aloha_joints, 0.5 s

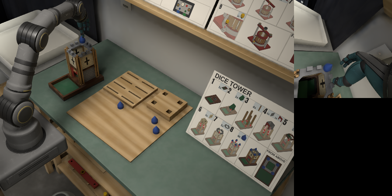R joints -12 30 18 75 -3 39 -9, 561 269 259, 0 0 -100, 81 59 0, 44, tips 13 12 105, 20 68 105, 5 69 105. Torso joints 578. Base. Camera -201 -939 1119, 51 53 -68, 71 -70 0
[-0.218, 0.522, 0.308, 1.315, -0.056, 0.686, -0.165, 0.55, 0.013, 0.012, 0.105, 0.020, 0.068, 0.105, 0.005, 0.069, 0.105, 0.578, 0.000, 0.000, 0.000]

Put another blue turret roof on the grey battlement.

[-0.287, 0.263, 0.003, 1.668, -0.281, 0.606, 0.454, 0.63, 0.013, 0.008, 0.105, 0.020, 0.071, 0.105, 0.005, 0.072, 0.105, 0.578, 0.000, 0.000, 0.000]
